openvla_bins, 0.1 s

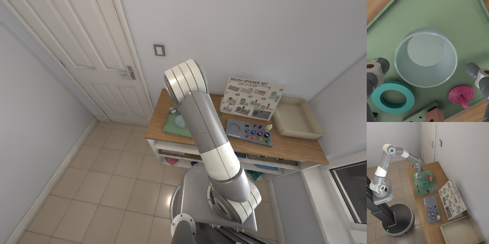R -15 -30 956, -1 54 84, -57 -70 44, 114, tips 0 -70 176, 30 123 158, 0 68 178, -30 125 157. Base. Camera 1724, 0 -56 -83

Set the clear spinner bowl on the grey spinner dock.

128 130 131 128 128 128 192 128 128 128 128 128 128 128 128 128 128 128 128 128 128 128
